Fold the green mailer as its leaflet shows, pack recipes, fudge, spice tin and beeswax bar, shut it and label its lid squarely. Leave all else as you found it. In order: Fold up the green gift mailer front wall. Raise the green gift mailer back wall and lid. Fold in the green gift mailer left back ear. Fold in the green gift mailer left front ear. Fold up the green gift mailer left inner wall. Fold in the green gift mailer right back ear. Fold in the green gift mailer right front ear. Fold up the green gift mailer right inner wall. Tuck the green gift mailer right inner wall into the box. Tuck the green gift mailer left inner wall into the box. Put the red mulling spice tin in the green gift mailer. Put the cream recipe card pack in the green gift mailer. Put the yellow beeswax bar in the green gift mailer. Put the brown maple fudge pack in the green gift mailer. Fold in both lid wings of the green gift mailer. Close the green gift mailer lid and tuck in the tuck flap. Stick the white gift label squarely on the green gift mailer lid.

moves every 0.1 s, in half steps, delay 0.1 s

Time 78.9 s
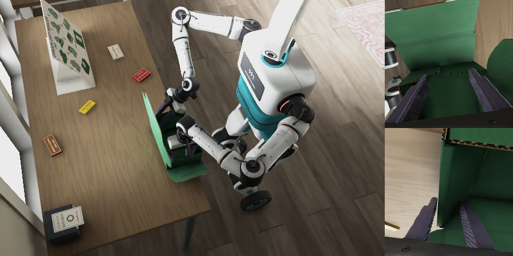C558 R480866485441577475535497406044e505781567 L512858435497600500406497467076e570786386

R499536508501500508477e499524488
R495522511
R495516513502502498490
R494514517504502500490
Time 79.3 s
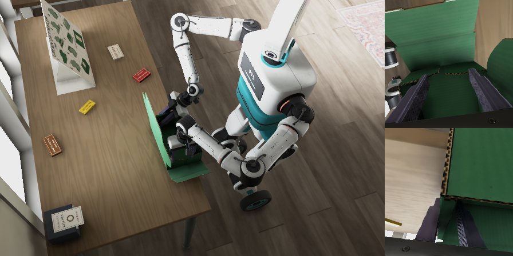C558 R480871486435571474535498407026e504785565 L512858435497600499406497467076e570786386

R494512517504502502490
R494512517506502501490
R494512517508502501490
R496512515508502499490
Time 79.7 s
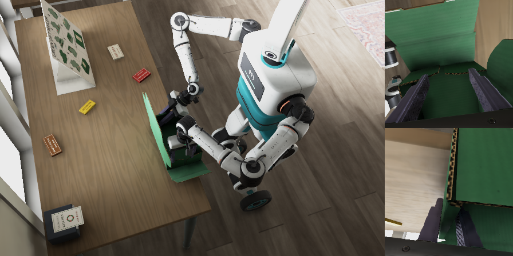C558 R480871487434570472536497407021e505786567 L512858435497600500406497467076e570786386

R495512511506504499491
hold
R499512506
R499510506506500497497
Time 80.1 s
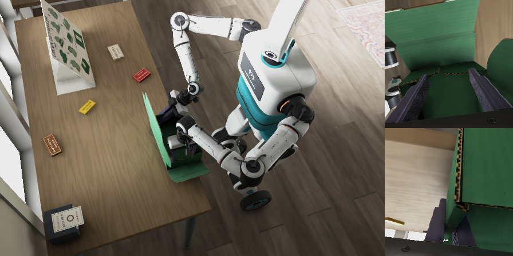C558 R480871488433570474535498406011e505786567 L512858435497600499406497467076e570786386

R499506506506500497497
R499502506504502498500
R498500504
R498498504
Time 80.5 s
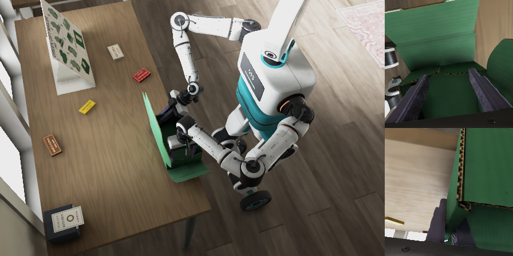C558 R480871488433570474535499406009e505785567 L512858435497600500406497467076e570786386

hold
hold
hold
R496510502497500506500
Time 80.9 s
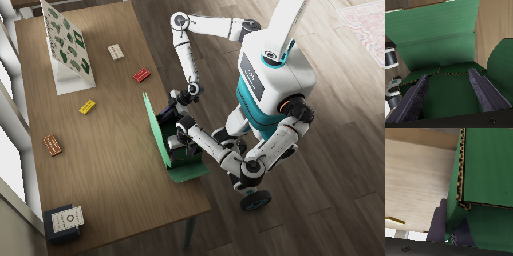C558 R480871488433570475535500406009e505785566 L512858435497600499406497467076e570786386

R496518502494500515500
R498526502492502519500
R500532504492502519500
R502530504495500513500
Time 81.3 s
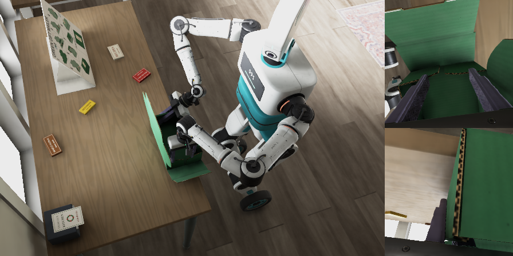C558 R479872488426561472535499406010e505790566 L512858435497600500406497467076e570786386

hold
R505530506
hold
R505530506499500508512
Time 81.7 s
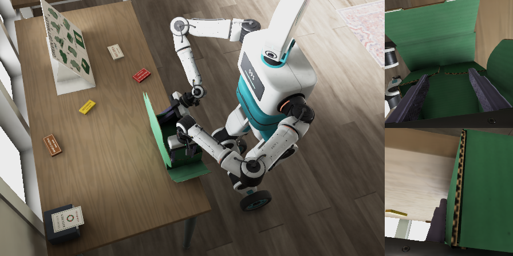C558 R479872488425560472535499406010e505791566 L512858435497600500406497467076e570786386

hold
hold
hold
hold
hold
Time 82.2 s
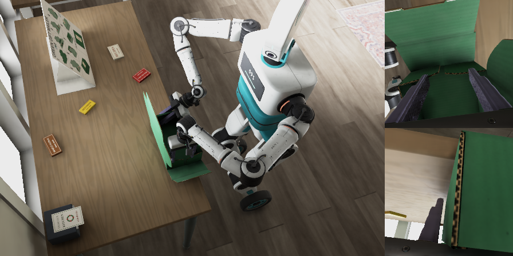C558 R479872488426561472535499406022e505791566 L512858435497600500406497467075e570786386

hold
R501522508504502514500
R499522510510500517500
R499522508512500519503
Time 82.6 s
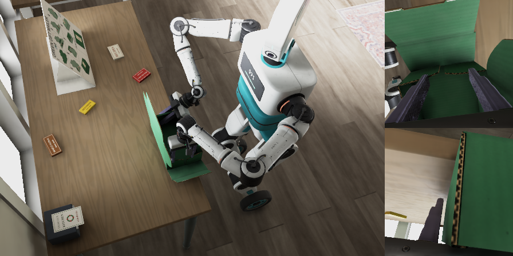C558 R479872488426562473535502406022e505791565 L512858435497600499406497467075e570786386

R499516508510502517507
R502488504499502510500
R508454503490504501500 L502516498
R517430508496504482500e502444536 L502496500e500506498
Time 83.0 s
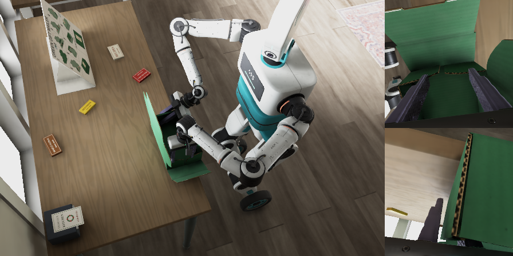C558 R480870489426562476536506407029e505790564 L512858435497600500406497467075e570786386

R534428514509502459500e509410539 L506472501502494498497e502482496
R546430515516502448500 L523448491508476503497
R552434512516498448505 L546434477517458506494
R544454497514476464500 L554436466523446505500
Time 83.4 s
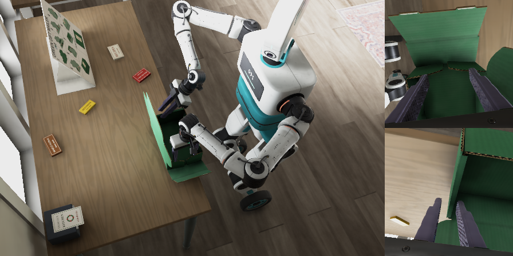C558 R488855492447583482535502406034e506775572 L516850434496600503410498456077e573783384

R530480482510452483504 L554442460525442505490
R520496480509442493500 L546458458528446501500
R520496480509440495504e506490515 L539472453530450499496
R520496480509440495500e505490509 L530486448534452496500
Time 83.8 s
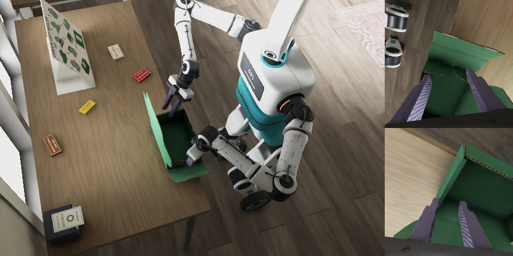C558 R494851489466591475565504424042e508770577 L526839425488597520435508424063e594782372

R520496482509440495504e503496508 L526494445536452496496
R520498482508440497500e500502504 L522498443536452494500
R520498484508442497504e500498496 L519500441536454494497
R520498484509444495500e497500488 L516506444535454492500
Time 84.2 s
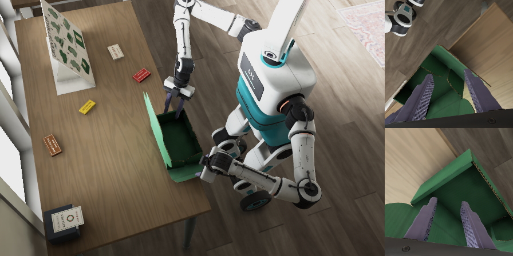C558 R499850485481593469591505460050e509768579 L532837413480590539467531411056e615785367

R518498486509446495505 L510512447537454490500
R517502488508450497500 L504522451537456488500
R515504488506454497503 L499530454539456485500
R513506488506458497500 L493536459538456481500
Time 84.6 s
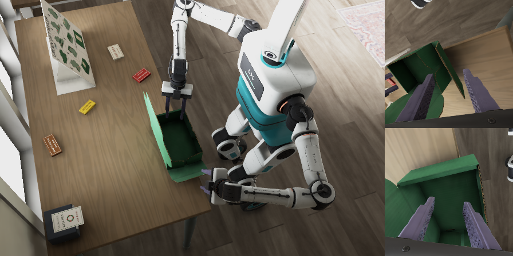C558 R503850482496596471600504498058e508769576 L534841402471579555500557418056e628787367

R508514485506462497500 L492538463536460482500
R499546476508462497500 L493524477523476489500
R488578465506462497500e485546439
R476600463504476500500e488552435 L498502500
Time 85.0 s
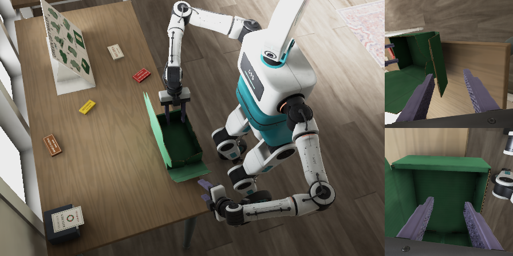C558 R503856478506597476596501528058e506774569 L532847395465569563524572435056e629790367

R470604465e494556446 Le502496500
R477582478e496548468
R487554491498500502500e498528486
R494526499
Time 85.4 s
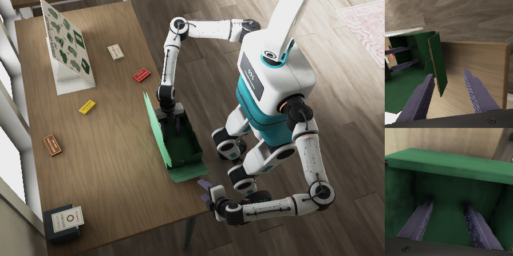C558 R498875472509597478594500535057e504785557 L532847395465569563524572435056e629789367

R498518500
hold
hold
hold
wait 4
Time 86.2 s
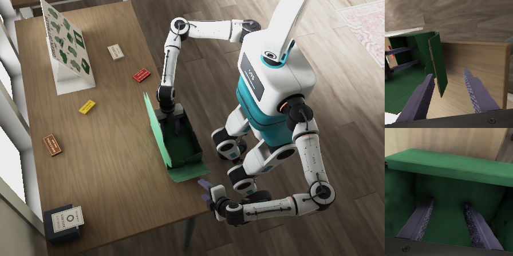C558 R498875472508597478594500535058e504786557 L533847395465569563524572435056e629790367

L477538509504498502503
L454572519509496505506
L441578527511494509500e454526501
L439560531511492511500e456524503
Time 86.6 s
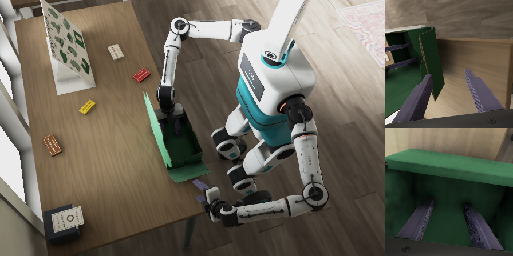C558 R498875472508597478594500535058e504786557 L526856398462565565523575438062e625792367

L443532543507494507500
L448504554500496504500
L457480563
L461470567
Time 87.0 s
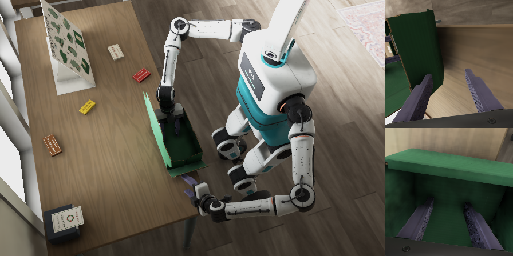C558 R498875472508597478594500535058e504785557 L515861409457561566522579442062e616796368

L462476571500498502500
L460488571498496502497
L463500565496494502500e466490504
L466508554490494501490e464482504
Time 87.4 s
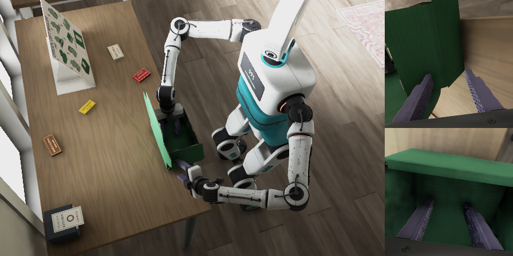C558 R498875472508597478594500535058e504785557 L507856424455561565522578442062e610796368

L469512542473492497500e455472507
L473512531463490494500e447454510
L482508516473494497500e461460509
L491504505490498499500e484482504
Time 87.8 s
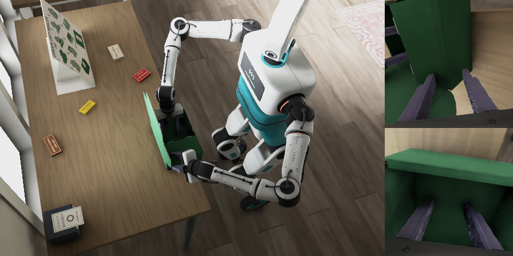C558 R498875472508597478594500535058e504785557 L501857432452573549527566429052e601790370

Le498498500
hold
hold
hold
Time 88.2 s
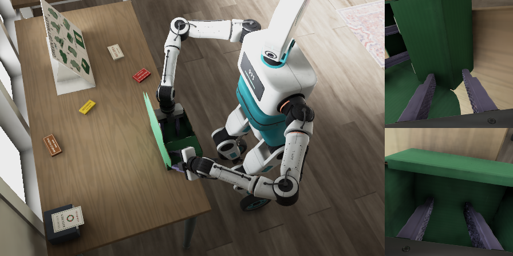C558 R498875472508597478594500535058e504786557 L501857433452574548527564428052e599787370

L494508501477496497500
L490510503453492493497
L488512503445490496500
L492518499446490500500
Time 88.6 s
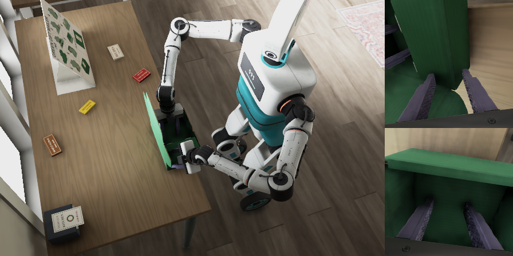C558 R498875472508597478594500535058e504786557 L500858434452583529530547417052e593782372

L494522497448492504500
L496524496449492510497
L498530496451492516500
L502538496458494519500
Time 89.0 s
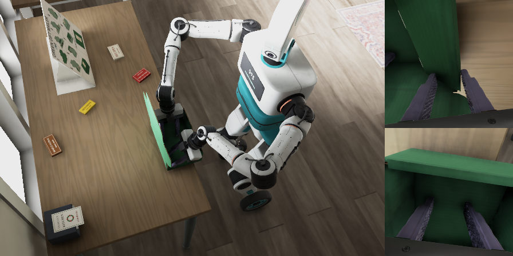C558 R498875472508597478594500535058e504786557 L499862434446584494534515407047e578777381

L504542496468496518500
L504542500480498514492
L504542500489500509500
L505538493494500505477
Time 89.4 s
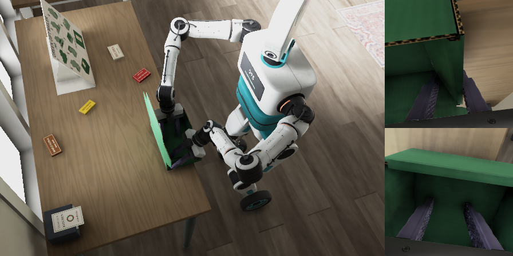C558 R498875472508597478594500535058e504786557 L499869434436573476535500406039e568784388

L505524489
L505518491500498498490
L507516487498498498490e500500500
L508514485496498498490
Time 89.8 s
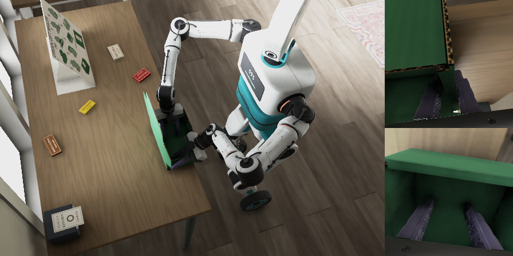C558 R498875472508597478594500535058e504786557 L500871432433571476535502406024e569787387

L507514487494498497490
L507514489495498494490
L505510489495498494490
L505508489495498494490
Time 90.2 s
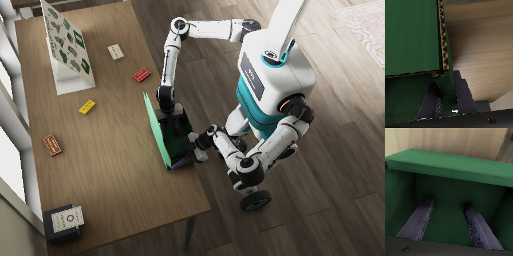C558 R498875472508597477594500535058e504786557 L500871431432569476535502406018e569787387

L505506491
R500518500 L504502496497498494494
hold
hold
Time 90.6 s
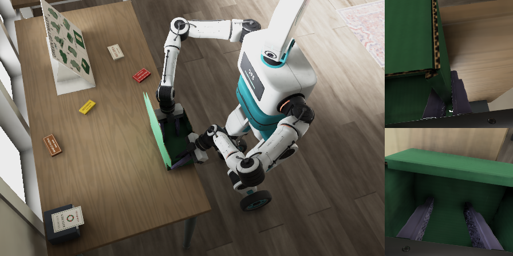C558 R498875472508597478594500535058e504786557 L501871430433570475536501407009e570786387

L500510498496500504500
L500520498494500515500
L502528500492498519500
L504536502492498517500
